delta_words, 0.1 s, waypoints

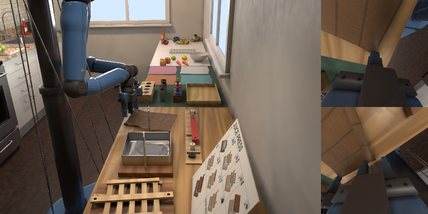R -188 622 1375, -5 100 -1, -53 -3 -85, 40. L -165 679 1593, 6 100 0, -100 6 4, 2. Base. Camera 709, -1 40 92, 100 3 0

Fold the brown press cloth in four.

R away 2 ccw 4 L right 1 tipaway 0 close 2 B500500500
